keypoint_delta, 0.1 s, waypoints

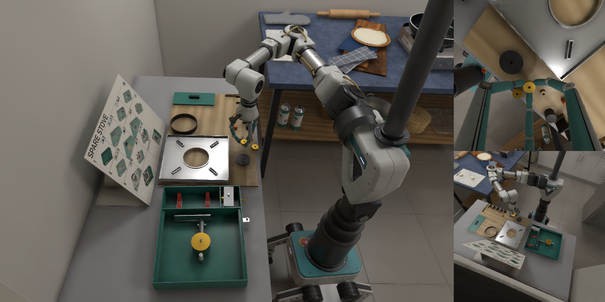R 103 911 860, 0 100 0, -27 0 96, 21, tips 0 -17 199, 14 8 199, -15 9 200. Base. Camera 963, 3 75 66, 100 -4 0

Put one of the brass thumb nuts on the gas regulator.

R494481478500501514499501484t500509497i486492495m516491494 B500500500
